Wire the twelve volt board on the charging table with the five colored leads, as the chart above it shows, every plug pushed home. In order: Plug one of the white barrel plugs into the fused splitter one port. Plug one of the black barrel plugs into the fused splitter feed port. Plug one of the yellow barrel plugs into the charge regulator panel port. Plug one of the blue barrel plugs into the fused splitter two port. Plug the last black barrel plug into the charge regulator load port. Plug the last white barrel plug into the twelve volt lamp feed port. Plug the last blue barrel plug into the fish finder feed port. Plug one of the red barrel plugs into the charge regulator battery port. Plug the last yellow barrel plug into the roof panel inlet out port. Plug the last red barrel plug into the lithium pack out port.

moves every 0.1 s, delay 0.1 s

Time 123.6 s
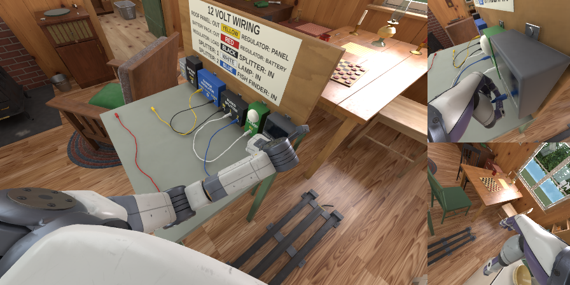C550 R650513266500600500541500591096t515488623i521606624m504606625r487607622l472604602e621509178 L548635351534591523556500417001t517466606i519445609m507455563r490457555l478458550e473623295 E524550

L509500503e502494508
L508500503t503483489i505521484e502496506
L509500503
hold
hold
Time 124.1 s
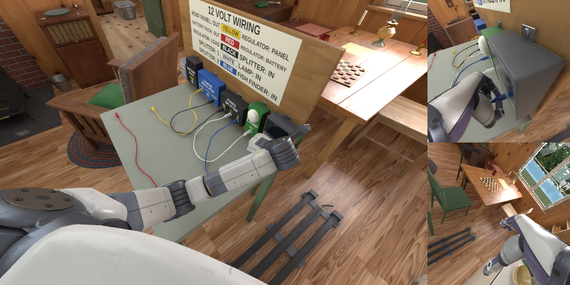C550 R650513266500600500541500591096t515488623i521606624m504606625r487607622l472604602e621509179 L549635352534591523556500417001t516466606i519445609m507455563r490457555l478458550e473622298 E524550

hold
L503500501
L498500499
L497500498
L497500498
Lt502487491i504518487m500500499
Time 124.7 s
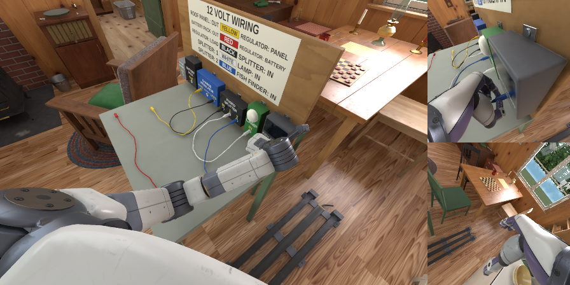C550 R650514266500600500541500591096t515488623i521606624m504606625r487607622l472604602e620509178 L547634351535591523556500417001t517466606i519445609m507455563r490457555l478458550e470622297 E524550

hold
Lt501485490i504519486
Lt501483488i505521484
Lm500500501
hold
L498500499t501486493i504517489
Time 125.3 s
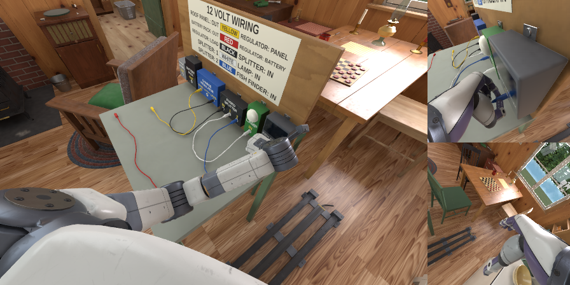C550 R650514266500600500541500591096t515488623i521606624m504606625r487607622l472604602e620509178 L547634351535591523556500417001t518466607i519445609m507455562r490457555l478458550e470622297 E524550

L499500500t500495498i501506497m500500499
Lt500501500i500499500m500500499
L500500501t500504501i500497500
L500501501t500505500i499495499
Lt499510500i498487498m500501505r500502504l500502504
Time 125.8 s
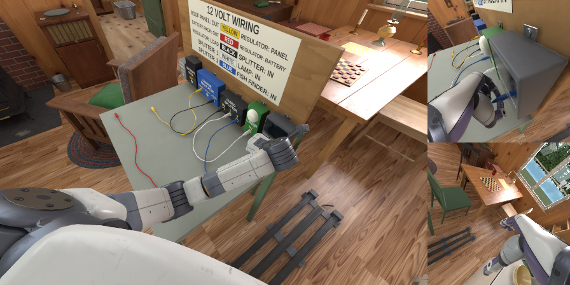C550 R650513266500600500541500591096t515488623i521606624m504606625r487607622l472604602e620509178 L547634351534591523556500417005t518469607i518443609m507455562r490457555l478458550e471622297 E524550

Lt499509500i499490499m500501506r500501503l500501503
Lt499501499i499494499m500502508r500502507l501502506
Lt500497499m500501507r500501504l501501502
L500498499t500498499i500498499m500500506l501502503
L495491496500502500500i500498500r500500502l501501503
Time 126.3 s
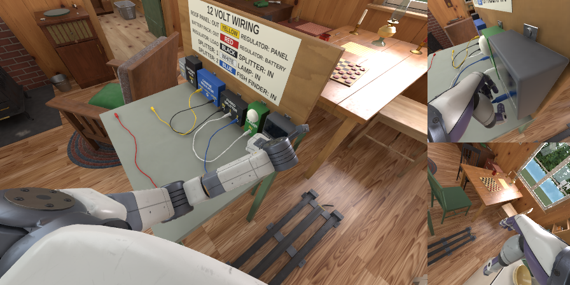C550 R650513266500600500541500591096t515488623i521606624m504606625r487607622l472604602e620509178 L547634351535591523556500417014t517474606i517433608m507457571r490460562l479461556e471622297 E524550

L489482493500505500500
L478478489500513499500r500500502
L469478486501521499500r500500502e453504507
L457489485501525499500r500500502l500499501e433504503
L448499485500527498500e419501496
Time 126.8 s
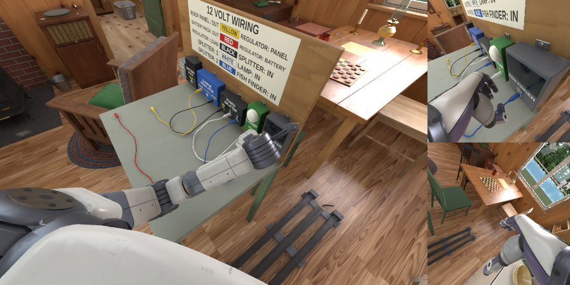C550 R650514266500600500541500591096t515488623i521606624m504606625r487607622l472604602e620509178 L537625346540590516536501407016t517475606i517431608m507456574r490460565l479462559e459624299 E524550

L445506485499526498500e411494490
L445508484500526498500
L446509484500526498500
L446509484499525499500
L446509485499525499500
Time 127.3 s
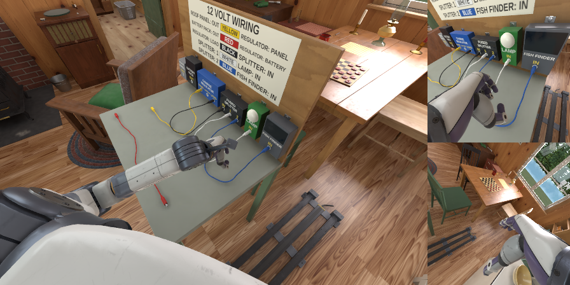C550 R650514266500600500541500591096t515488623i521606624m504606625r487607622l472604602e620509178 L509629337545589495489500401016t517475606i517431608m507456574r490460566l479461559e413618293 E524550

L447509486499525498500
L448509486499524498500
L450508486499523498500e452404499
L458507490499519499500e473412508
L468505493499515499500e491416522
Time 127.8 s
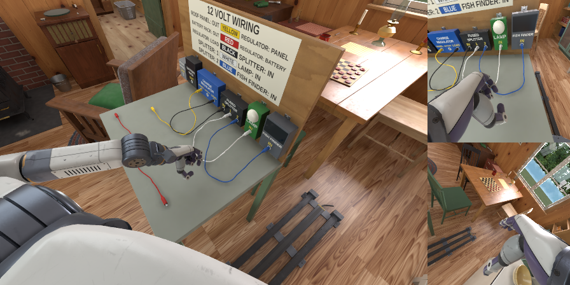C550 R650514266500600500541500591096t515488623i521606624m504606625r487607622l472604602e621509178 L484633328541588477451500413016t517475606i517431608m507456574r490460566l479461559e376577288 E524550

L475505494499512499500
L477505494499511499500
L473505494499512499500e546417550
L467505492500516499500e556432547
L463506488499519499500
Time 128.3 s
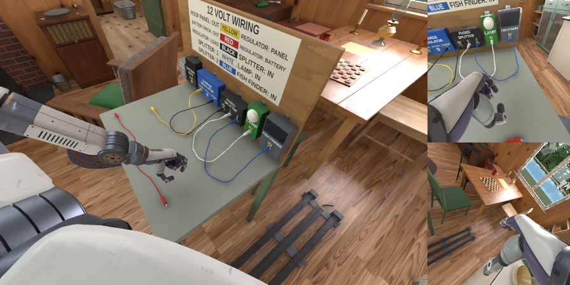C550 R650514266500600500541500591096t515488623i521606624m504606625r487607622l472604602e620509178 L469635324536587467432500427016t517475606i517431608m507456574r490460566l479461559e384532307 E524550

L462508486498521499500
L464512485498522499500
L477517487498520499500
L491520489499516500500
L499514493499510500500
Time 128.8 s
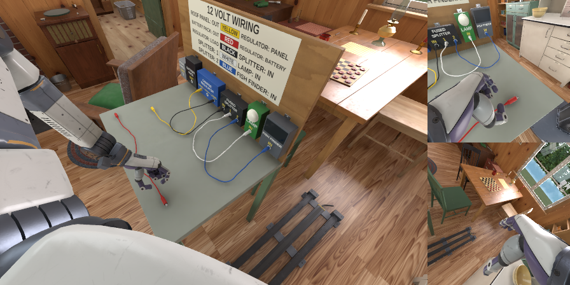C550 R650513266500600500541500591096t515488623i521606624m504606625r487607622l472604602e620509178 L450642316521586454409500459016t517475606i517431608m507456574r490460566l479461559e403522321 E524550

L501505497
hold
L500500500
hold
hold
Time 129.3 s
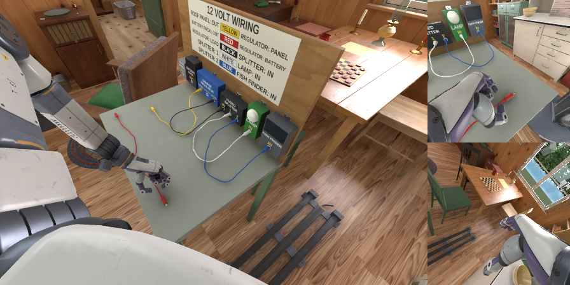C550 R650513266500600500541500591096t515488623i521606624m504606625r487607622l472604602e620509178 L450644315519586452407500464016t517475606i517431608m507456574r490460566l479461559e405526324 E524550

hold
hold
L500489500
L500478500
L500471500
L500469499e512469493
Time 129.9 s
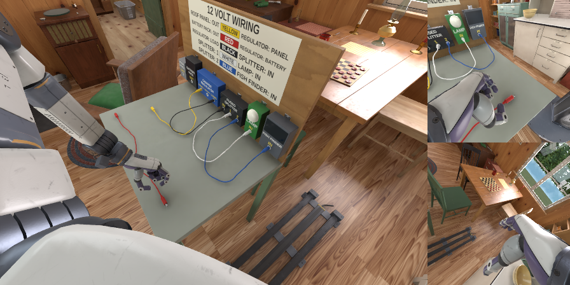C550 R650513266500600500541500591096t515488623i521606624m504606625r487607622l472604602e620509178 L450639315519586452407500464016t517475606i517431608m507456574r490460566l479461559e406521323 E524550

L501467500e511468490
L501467500e503470483
L500471500e497475480
L499476500e496480482
L500486500e498489490
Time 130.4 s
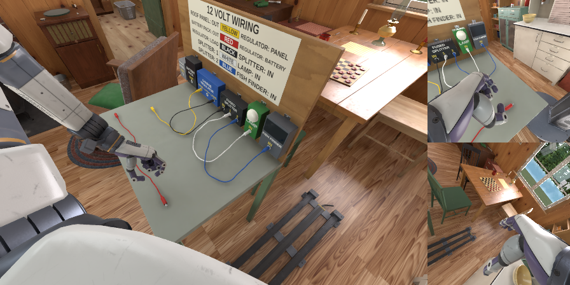C550 R650513266500600500541500591096t515488623i521606624m504606625r487607622l472604602e620509178 L450622315519586452407500464016t517475606i517431608m507456574r490460566l479461559e408506316 E524550

hold
hold
hold
hold
L501501500501500500500
